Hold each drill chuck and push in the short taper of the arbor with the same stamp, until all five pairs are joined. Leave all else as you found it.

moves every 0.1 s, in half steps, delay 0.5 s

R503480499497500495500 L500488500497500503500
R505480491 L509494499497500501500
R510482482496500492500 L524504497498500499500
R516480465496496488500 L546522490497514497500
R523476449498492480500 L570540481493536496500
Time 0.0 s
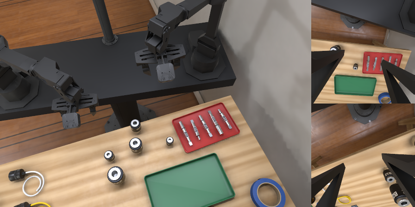C561 R423682339498600501599502516066 L498650364501600501599498516066

R526472433501480473500 L582548476485562495500
R529468425505466466500 L582548474478584495500
R531468424505452460500 L573544476475598494500
R533468427502444454500 L567540476472604489500
R534470429499442451500 L564540477471606484500
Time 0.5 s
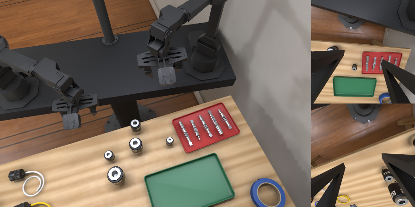C561 R425682338500600501598500518066 L501654363503600502599496511066

R533472431495440450500 L564540477473606480500
R531474430490442448500 L564538477475604475500
R532476428486444447500 L564538477476602471472
R532478428482446446500 L562538478478602465500
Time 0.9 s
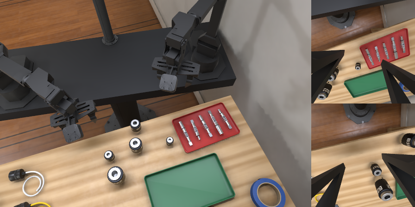C561 R429681328515599507591484538066 L513663359506599491592491463066

R532480428478446446500 L562538478479602461500
R532482428474448445500 L560538478480602458500
R532482428470450444500 L561536476481600456500
R532484428466454443500 L561536476484598453500
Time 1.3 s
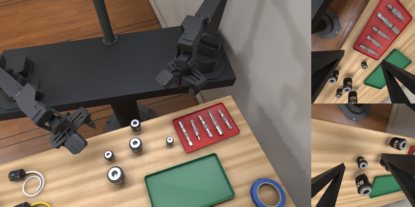C561 R433680318535593515565465567066 L523671356507597475552475418066

R532486428462458443500 L563536476485598449500
R530488428457462444500 L563540476488596446500
R531490426457466446500 L563546476492594442500
R528490427459472451500 L567554476498588442500
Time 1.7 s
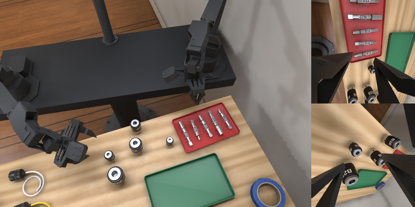C561 R438681308553582520529460587066 L532679353509592462490463408038

R524492428465482459500 L575564476506576445500
R518488439472490470500 L576560475508554456500
R516484453480496479500 L564542473507530473500
R511478468 L544524476504512487500
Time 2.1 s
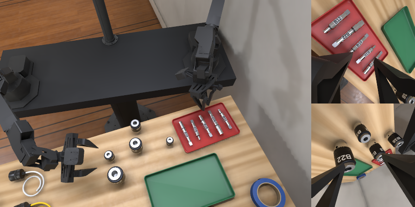C561 R442683298569569521495475597066 L542687349511587451432471432038

hold
hold
R502468488494502494500
hold
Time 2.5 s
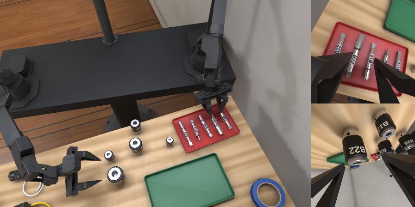C561 R446687289579558520481493598066 L553697346515585449406496466038

R501470490
R507472492494500492500 L499494491
R519476494495500490500 L492508499497502501500
R538488494497498478500 L487530506497506501500
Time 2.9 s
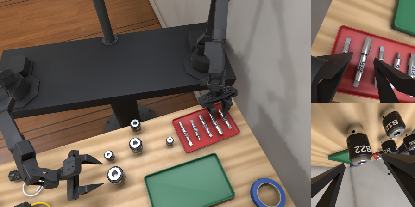C561 R447688287580557519480496598066 L557700345517586451405500469038

R558498496499500466500 L481556513500510500500
R568506504501500465500 L480564510498512499500
R568508510502500473500 L483560507500510500500
R557498513 L489546503
R543488510 L493530502500506500500
R528478505 L494518500
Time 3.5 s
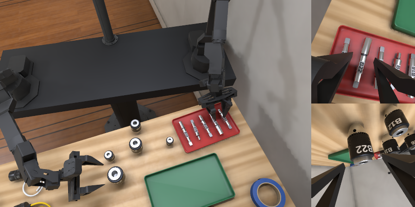C561 R448688286582554518480497598066 L556702345516585450405500469038

hold
L496502499
R508466501496500492460 L496498499498502499462
R508466501496500492460 L496498499
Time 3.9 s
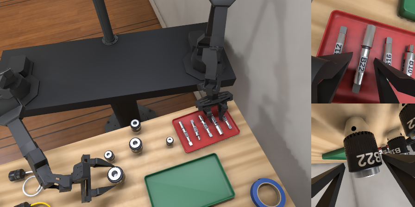C561 R457695286588543519480496598066 L554712347514586450404500472038

R508468501496500494460
R508468501497500495490
R508468501497500495490
R506464500496500494490 L496484494497502501500
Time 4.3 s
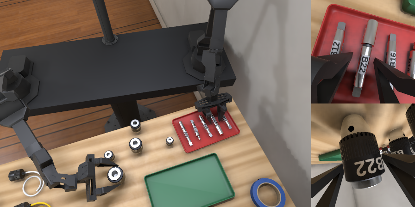C561 R459696287588542520480497598066 L554714347514586450404500473038

R503458499 L496462488494502500500
R503456497 L497440482491500501500
L499416478489498501500
L499410477
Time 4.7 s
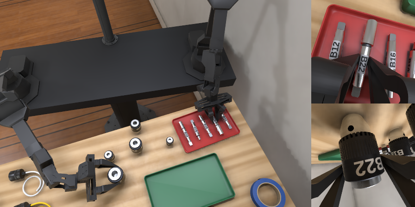C561 R459696287589542520480497598056 L554714347514585450404500473016

L498418480
L497434482
hold
hold
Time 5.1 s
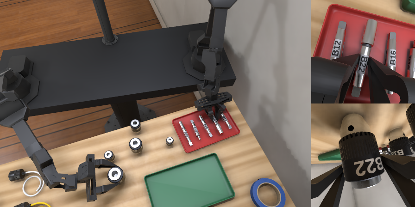C561 R459696287589542520480497598056 L554713348514586451403501475017

hold
L496472482
L483474475491504501500
L464472467490506505500
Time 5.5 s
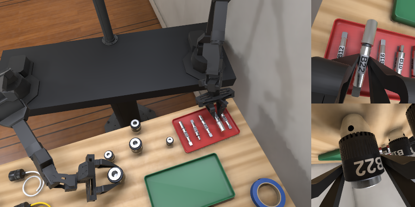C561 R459696287588542520479497598056 L554704347514585450403501474017

L433462448487504513500
R503456497 L402452432487498527500
L376440417488480549500
L363432411492460569500
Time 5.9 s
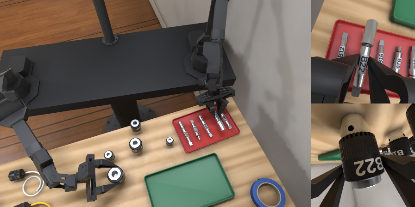C561 R459696287588542520479497598056 L554703347514586450404501473017

L359428409500444582500
L361426412506438590500
L362426414512436592500
L362426414517436596500
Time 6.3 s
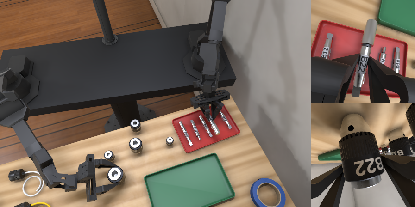C561 R459696287588542520479497598056 L545699341508585448404492474017

L362426414523440596500
L362424414527444597500
L361422416531446597500
L359418418535450598500
